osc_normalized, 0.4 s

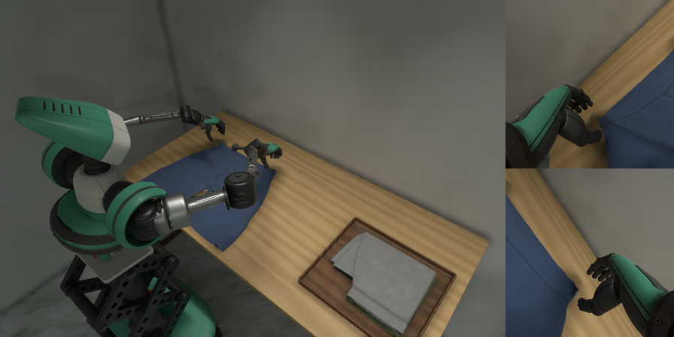R 711 -145 867, 20 -11 -97, 93 33 16, 51, tips 15 14 124, 21 80 125, 4 80 125, -13 80 122, -28 82 109. L 703 188 866, 14 -3 -99, -97 20 -14, 51, tips 15 -13 125, 21 -80 125, 4 -80 125, -13 -80 122, -28 -82 109. Base. Camera -227 -924 1930, 54 51 -67, 65 -76 -5

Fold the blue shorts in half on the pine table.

[-0.061, -0.007, 0.110, -0.064, 0.036, 0.333, -0.07, 0.000, 0.000, 0.000, 0.000, 0.000, 0.000, 0.000, 0.000, 0.000, 0.000, 0.000, 0.000, 0.000, 0.000, 0.000, -0.154, -0.029, 0.193, 0.016, 0.047, -0.131, -0.08, 0.000, 0.000, 0.000, 0.000, 0.000, 0.000, 0.000, 0.000, 0.000, 0.000, 0.000, 0.000, 0.000, 0.000, 0.000, 0.000, 0.000, 0.000]
